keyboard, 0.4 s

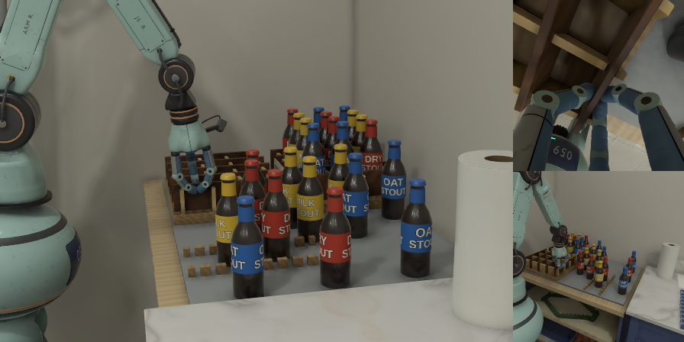R -141 423 1513, 11 99 8, 17 6 -98, 4, tips 0 -13 147, 7 5 145, -7 6 144. Base. Camera 511, -1 25 97, 100 3 0

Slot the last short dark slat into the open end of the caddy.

> z10 thumb 0 -22 8 index 7 13 4 middle -5 12 2
